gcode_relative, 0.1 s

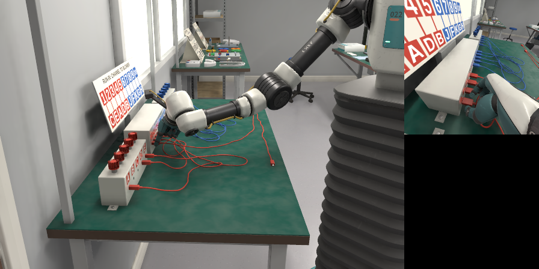R 451 -603 49, 30 -39 -87, -78 -62 1, 9, tips 13 30 124, 15 63 124, 7 45 63, -10 42 57, -22 42 52. Base. Camera 1114 379 507, -62 -70 -35, -74 67 -1

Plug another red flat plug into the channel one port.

G91 G1 X-0.8 Y0.7 Z2.9 A0.0 B0.0 C0.0 S10.4
